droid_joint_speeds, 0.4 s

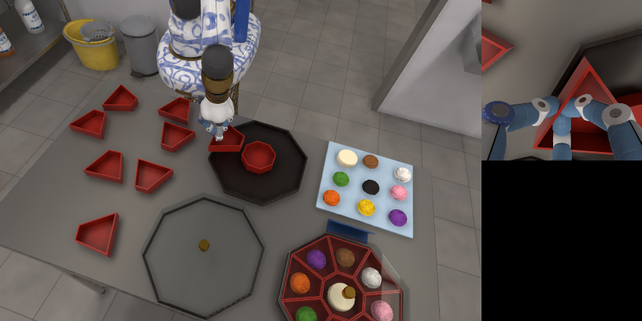R joints -49 25 -19 114 12 43 -65, 407 230 75, 0 0 -100, 3 100 0, 0, tips 0 -11 144, 6 3 143, -5 3 142. Torso joints 534. Base. Camera 929 418 757, -55 -11 -83, -30 95 7

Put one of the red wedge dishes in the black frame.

[0.00, 0.04, 0.02, 0.07, 0.03, -0.16, 0.01, 0.96, 0.000, 0.000, 0.000, 0.000, 0.000, 0.000, 0.000, 0.000, 0.000, 0.000, 0.000, 0.000, 0.000]
